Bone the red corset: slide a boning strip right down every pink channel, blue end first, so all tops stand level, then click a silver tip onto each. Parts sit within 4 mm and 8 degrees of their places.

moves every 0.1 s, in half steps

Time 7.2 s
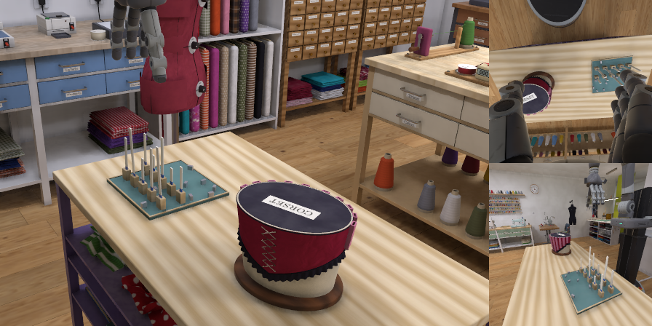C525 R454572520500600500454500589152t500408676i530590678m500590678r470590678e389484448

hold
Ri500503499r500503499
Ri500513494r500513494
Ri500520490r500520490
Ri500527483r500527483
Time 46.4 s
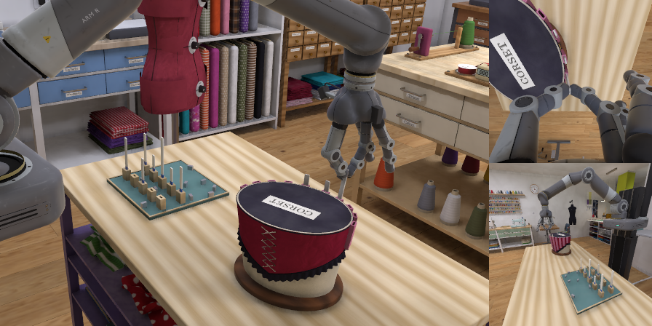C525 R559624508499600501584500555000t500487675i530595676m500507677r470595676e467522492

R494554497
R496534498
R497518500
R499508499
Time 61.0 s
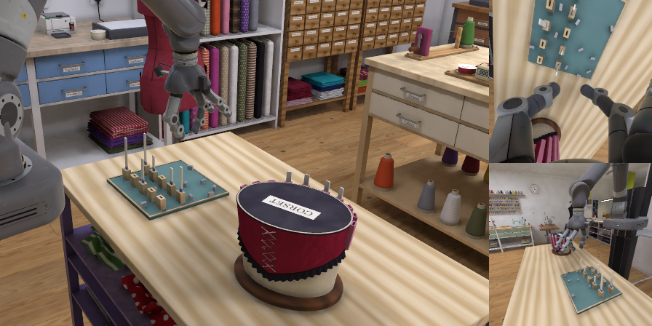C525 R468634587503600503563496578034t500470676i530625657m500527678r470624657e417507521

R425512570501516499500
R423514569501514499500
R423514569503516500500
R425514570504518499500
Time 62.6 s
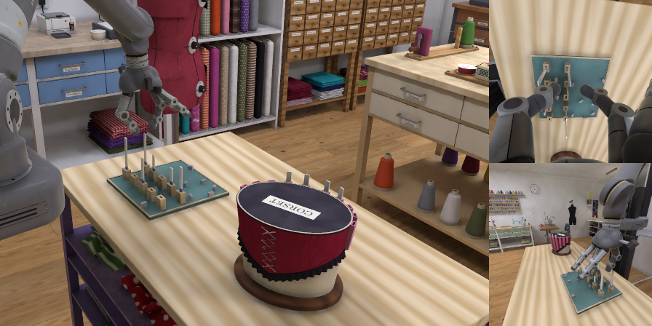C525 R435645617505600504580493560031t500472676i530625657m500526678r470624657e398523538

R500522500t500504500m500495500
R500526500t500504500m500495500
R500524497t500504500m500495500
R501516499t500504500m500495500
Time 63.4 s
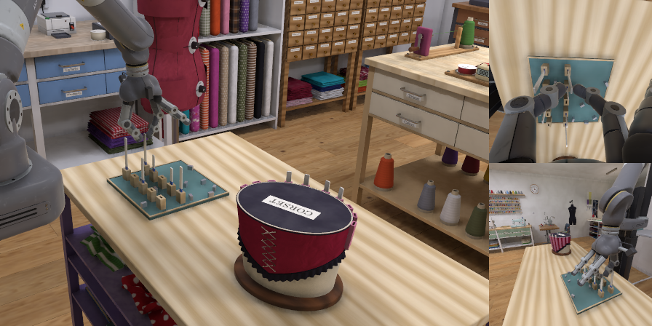C525 R435651617506600504580493560010t500481675i530625657m500514678r470624657e399525540

Rt500504500m500495500
Rt500504500m500495500
Rt500504500m500495500
Rt500504501
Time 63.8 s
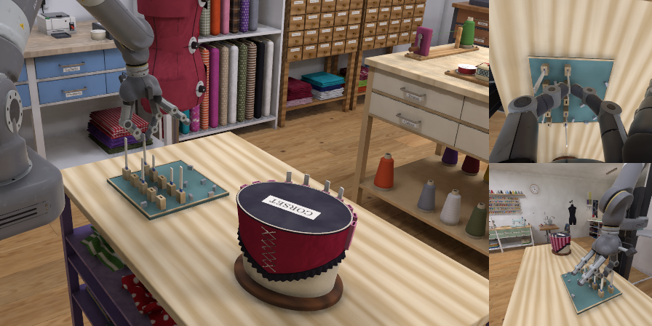C525 R435651617506600504580493560001t500485676i530625657m500509679r470624657e399525540

Rt500499500m500499499
R500496500t500507496i500498502m500486493r500497503
R500482500t500516492i500495505m500474485r500493506
R500464500t500522489i500492507m500467480r500493506e489486488
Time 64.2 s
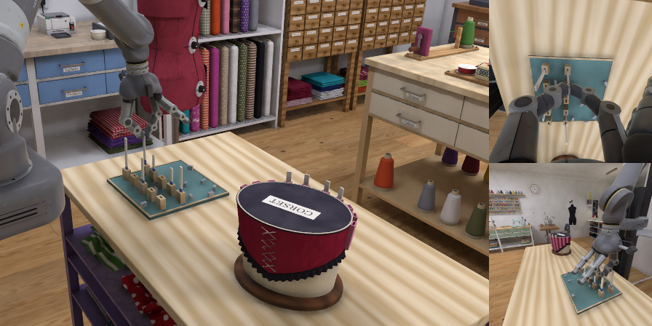C525 R435648617506600504580493560000t500486675i530621660m500506677r470620661e399525539

R500456500i500492507r500492506
R499460499i500492506r500492506
R501476499i500492506r500492506
Ri500493505r500492505
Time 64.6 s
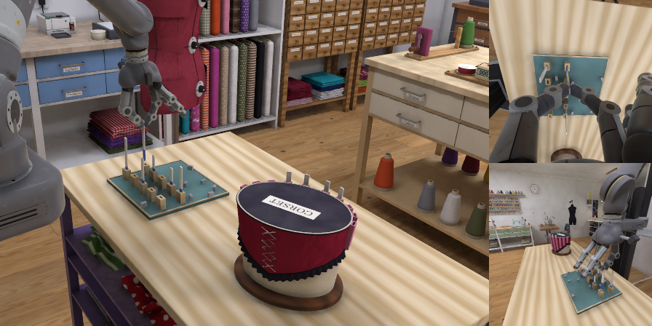C525 R435641617505600504580493560000t500487675i530612668m500506677r470611668e397521537

R500500500i500493504r500492505
Ri500497502r500493504
R501498499i500497502r500492504
R503488497i500495503
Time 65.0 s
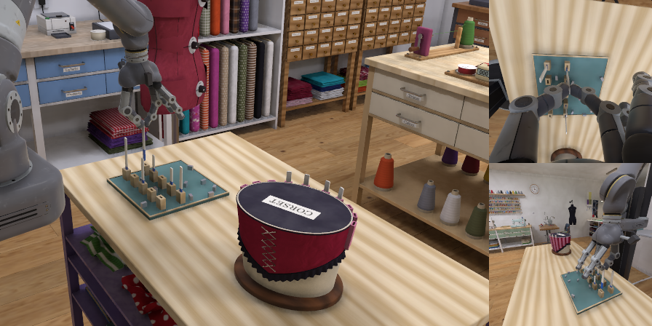C525 R435641617506600504580493560000t500487675i530606671m500506677r470601673e397521537

R507474493500502500500i500497501r500494503
R522454480i500499500r500494503
R541442465500504500500i500498501
R560440450499506501500i500495502
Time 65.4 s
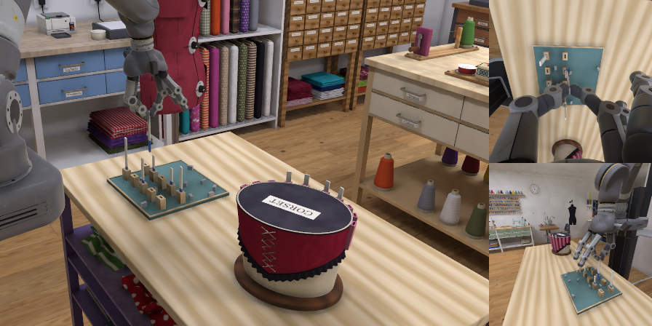C525 R442631611506600504581493558000t500487675i530602673m500506677r470595676e399515532

R567446440499506501500
R570452437499506501500
R572456436499506501500i500496502
R573458435499506501500
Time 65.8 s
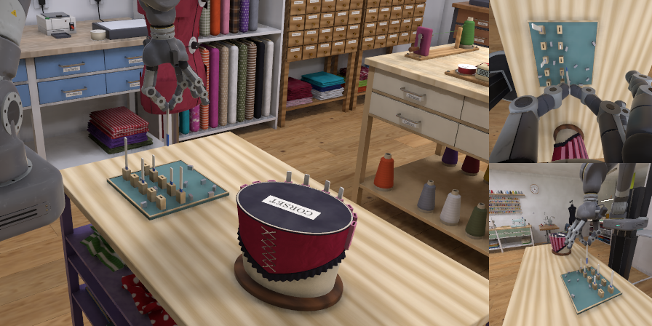C525 R457620597505600504584494554000t500487675i530597675m500506677r470595677e405506522

R574460433499506501500
R574460433497506503500
R574458436499506501500
R573460435499506501500
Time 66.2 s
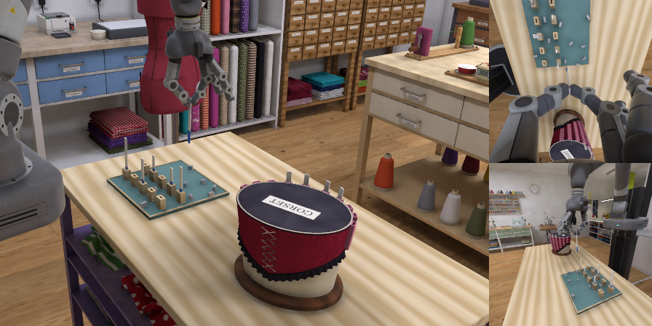C525 R473611582504600503586495550000t500487675i530595676m500506677r470595677e411501514

R573460435499506501500
R574460433499506501500e521488478
R576462435499504501500
R576468435499504501500
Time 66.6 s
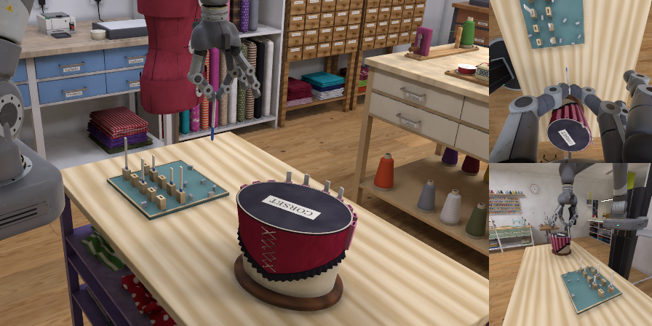C525 R490602568503600503588496547000t500487675i530595676m500506677r470595677e416497508

R576472432499506501500
R577476431499506501500
R577478431499506501500
R580484431499506501500
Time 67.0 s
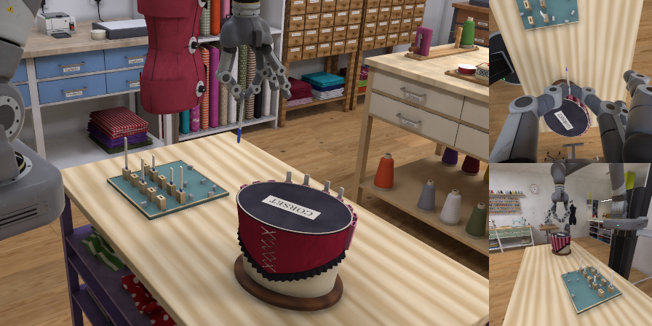C525 R507597552502600502590498543000t500487675i530595676m500506677r470595677e423497504

R580490431500506500500
R579494429500506500500
R579496429499506499500
R579500429499506499500
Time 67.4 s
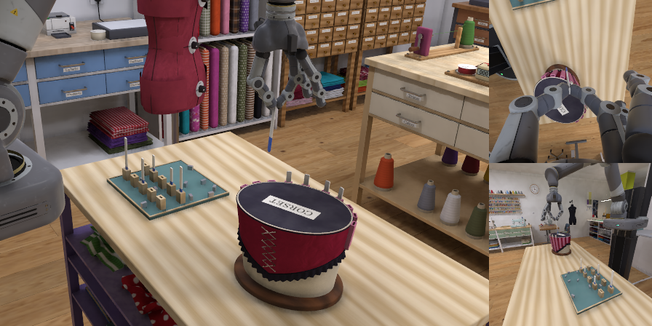C525 R524596536502600502592498539000t500487675i530595676m500506677r470595677e433500501

R579502429499506501500
R580500431e554528496
R582500429500504500500e557530493
R579500429500506500500e560532488
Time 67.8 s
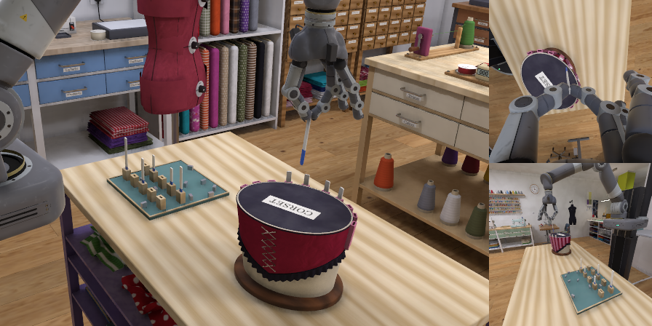C525 R542596520500600501593499536000t500487675i530595676m500506677r470595677e445506500

R579502426500508500500e563536482
R580506428500508500500m500469482e566542480
R577514431500506500500e566546477
R567526437500506500500e562546478
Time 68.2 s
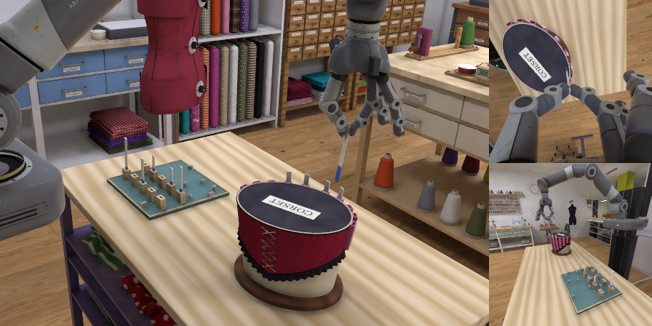C525 R559598505499600501595501531000t500487675i530595676m500507677r470595677e460515495

R556538448
R532538470501504499500
R509530489
R499514499
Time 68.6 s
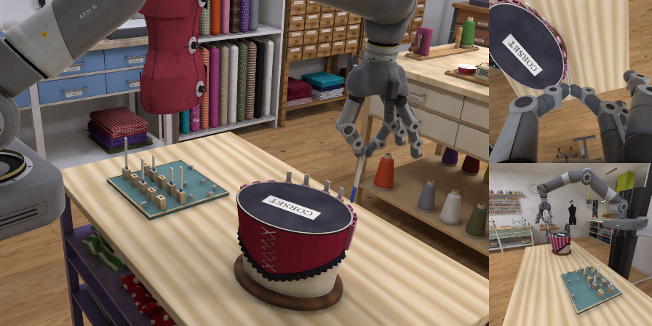C525 R564606499499600502596501529000t500487675i530595676m500507677r470595677e468522492

R499502501499500499500
hold
hold
R500502500
R500506500
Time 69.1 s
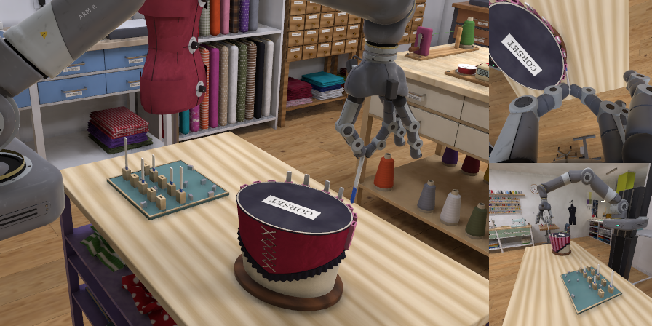C525 R564606499499600501596500529000t500487675i530595676m500507677r470595677e467522493

R501508501500500503500
R500508503
R500510503499500501500
R499510501
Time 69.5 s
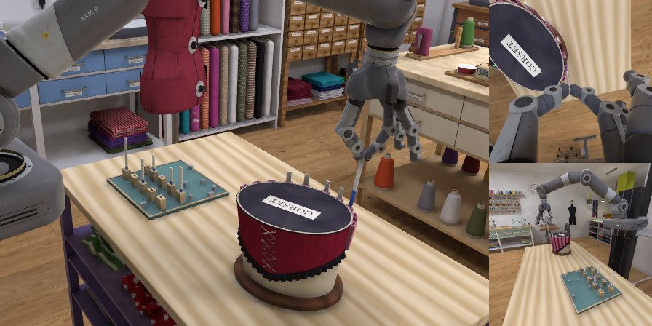C525 R564608499498600501596502529000t500487675i530595676m500507677r470595677e468523493

R499508499
R499508499
R500506500
hold
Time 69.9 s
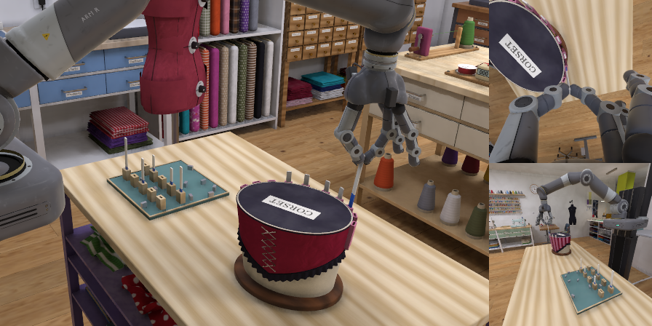C525 R564610499498600501596502529000t500487675i530595676m500507677r470595677e469524493

hold
hold
R497508500
R497522500
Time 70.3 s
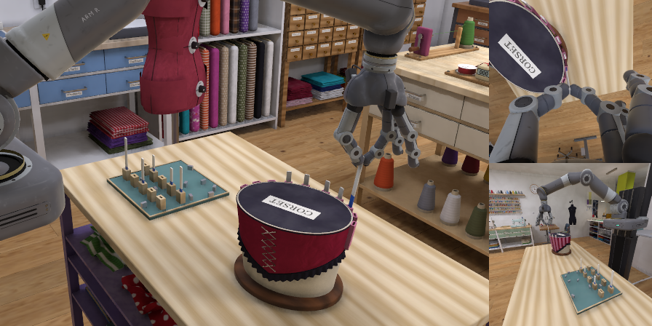C525 R564611499498600501596502529000t500487675i530595676m500507677r470595677e469524493

R494542500
R493558498
R493568498
R490570498
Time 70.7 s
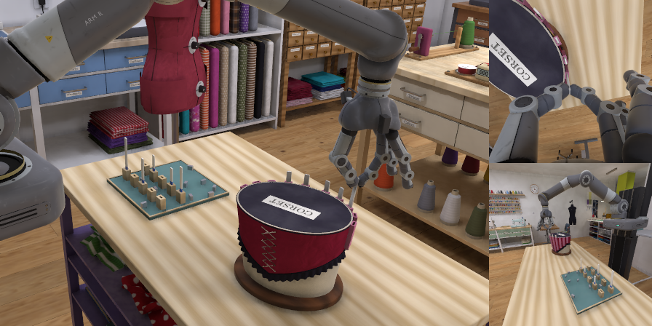C525 R563624499497600500596502529000t500487675i530595676m500507677r470595677e470526495

R492558500
R494538500
R497524500
R499516499
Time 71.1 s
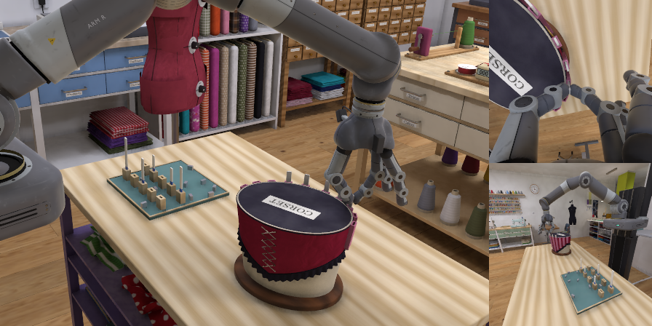C525 R562632499498600501596502529000t500487675i530595676m500507677r470595677e471528496

R499508499
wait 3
R500500500t500516492m500476488
Rt500505498m500492497
R500498500t500499500m500501500
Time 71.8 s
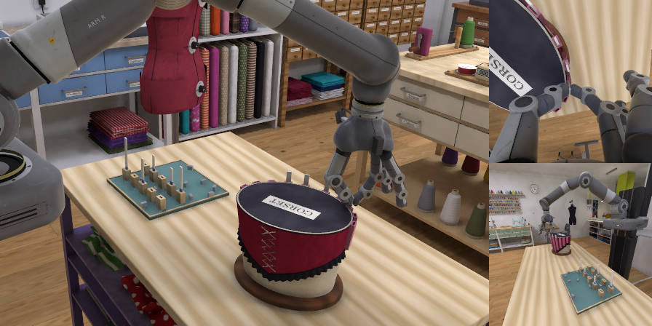C525 R561633499498600501596502529000t500487675i530595676m500507677r470595677e471528496

R500496500t500498500m500502500
R503486500t500497500m500502500
R500474503t500496500m500503500
R487462515t500486500i500515492m500515499r500515492
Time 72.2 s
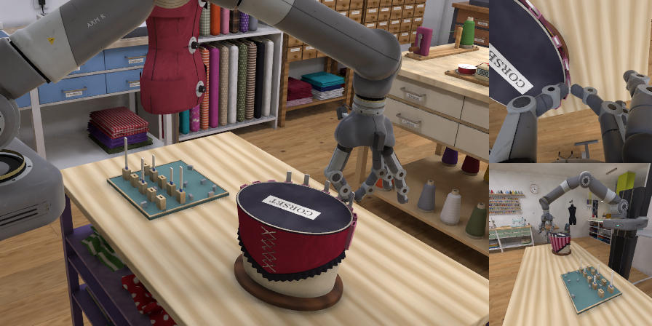C525 R562630499498600501596502529003t500483675i530595676m500510678r470595677e470527495

R468460530500498500500t500486501i500519489m500517500r500522487
R445474546500494500500t500490501i500519489r500522486e452460525
R426492558500492500500i500516489r500515489e441456533
R417504564500494500500i500511491r500509492e438458530
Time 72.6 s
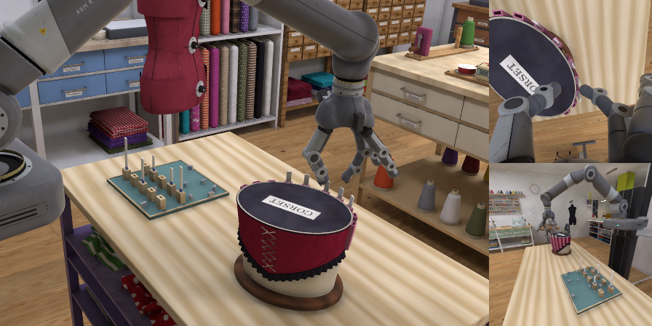C525 R551624508498600501595501532032t500471676i530618663m500526678r470618662e460519500

R417506564500494500500i500507494m500501500r500506495
R417508564500494500500i500505496
R419510562500494500500
R419510562499494499500
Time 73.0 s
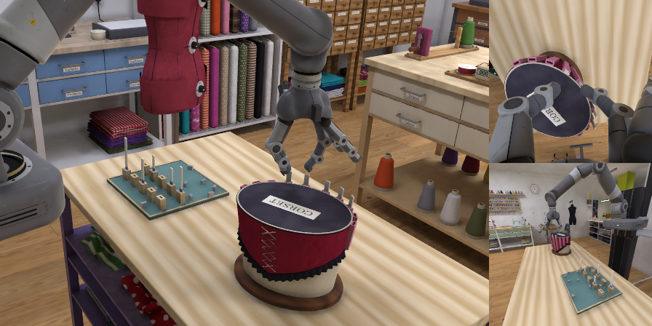C525 R535626521499600501593500536033t500471676i530623659m500527678r470624657e447511505

R419510562499494499500
R417510564500494500500
R417510564500494500500
R419508562501494499500
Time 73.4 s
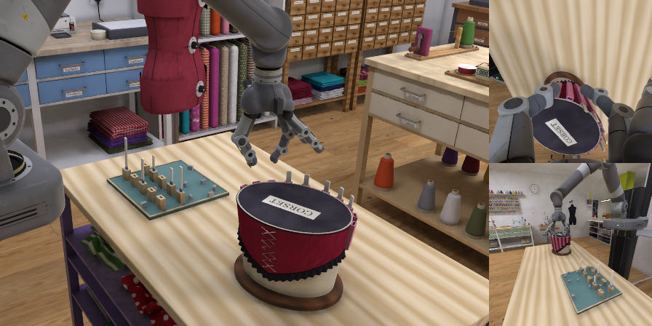C525 R514629537501600501591499540033t500471676i530623658m500527678r470624657e436506509

R419508562501494499500e450488517
R417510561500494500500
R417510564500494500500
R417510564500494500500
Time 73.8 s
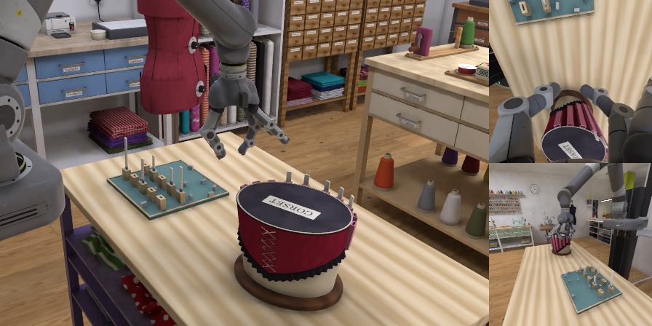C525 R496631551502600501590498544033t500471676i530623658m500527678r470624657e425503512

R417510564501494499500
R419510562501494499500
R419510562500494500500
R419510562500494500500
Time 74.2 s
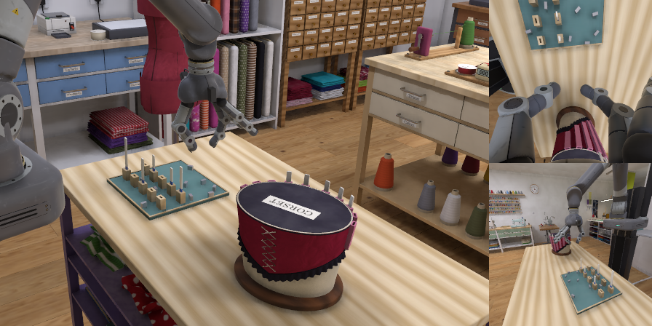C525 R478633565503600502587497548033t500471676i530623658m500527678r470624657e416503515

R417510564501494499500
R416510562501494499500e454508521
R417510561501494499500
R417510564501494499500
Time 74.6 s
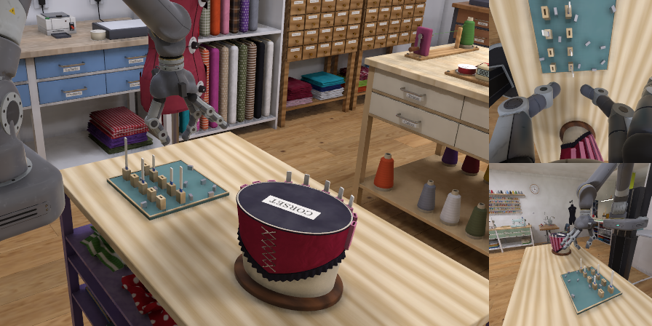C525 R460635579504600502585495552033t500471676i530623658m500527678r470624657e406504520

R420508564501494499500
R419510562500494500500
R417510564501494499500
R419512562501494499500
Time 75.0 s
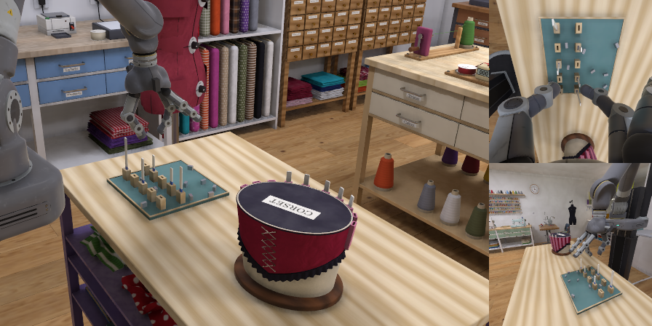C525 R442637594505600503583494556033t500471676i530623658m500527678r470624657e397508525

R419514559501494499500
R426516555501494499500
R436520549
R459522533503496500500
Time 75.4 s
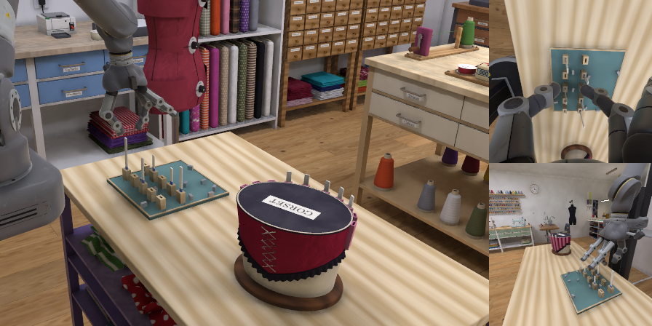C525 R426641606506600503581493559033t500471676i530623658m500527678r470624657e390514531

R481522515
R496512504
Re493504504
hold
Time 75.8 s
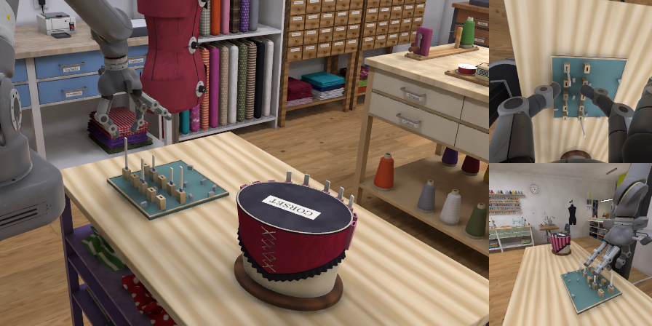C525 R423644608506600504580493560033t500471676i530623658m500527678r470624657e388516532

hold
R501506499500500500500t500504500m500496500
R501514499t500505500
R500524500t500505500m500496500
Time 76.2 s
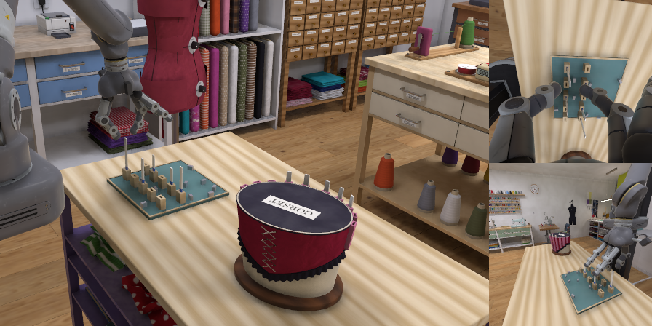C525 R424646608506600504580493560028t500473676i530623658m500525678r470624657e388517533

R500526500t500505500m500496500
R500522500t500505500m500496500
R500516500t500505500m500496500
R500508500t500505500m500496500
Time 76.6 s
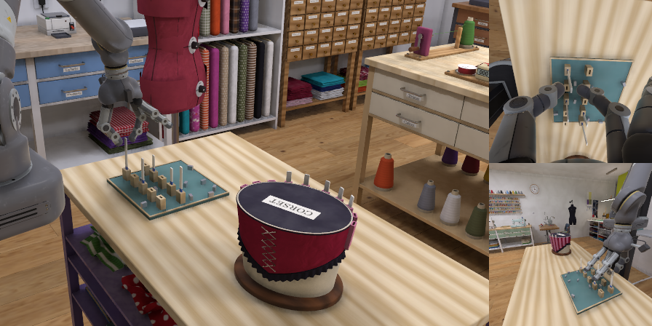C525 R423651608506600504580493560018t500479676i530623658m500520678r470624657e388519535

Rt500505500m500496500
Rt500505500m500496500
Rt500505500m500496500
Rt500505500m500496500
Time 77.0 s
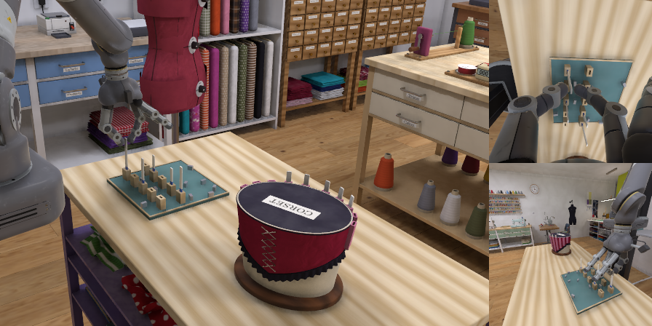C525 R423651608506600504580493560008t500484676i530623658m500516678r470624657e388519535

Rt500505500m500496500
Rt500505500m500495500
Rt500504500m500495500
Rt500504498i500501499m500494497
